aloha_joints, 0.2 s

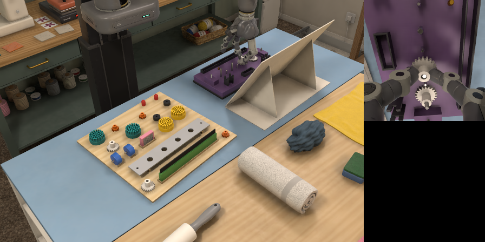R joints -85 63 -62 101 -95 -72 18, 471 369 938, -2 0 -100, -100 1 2, 12, tips 0 -20 175, 30 96 176, 0 16 177, -30 95 176. Torso joints 848. Base. Camera 1562 -632 1808, -65 41 -64, 56 83 -4
[-1.488, 1.095, -1.090, 1.765, -1.664, -1.264, 0.320, 0.08, 0.000, -0.020, 0.175, 0.030, 0.096, 0.176, 0.000, 0.016, 0.177, -0.030, 0.095, 0.176, 0.848, 0.000, 0.000, 0.000]

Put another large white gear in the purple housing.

[-1.482, 1.109, -1.076, 1.765, -1.653, -1.247, 0.307, 0.00, 0.000, -0.013, 0.173, 0.030, 0.096, 0.176, 0.000, 0.006, 0.174, -0.030, 0.095, 0.176, 0.848, 0.000, 0.000, 0.000]
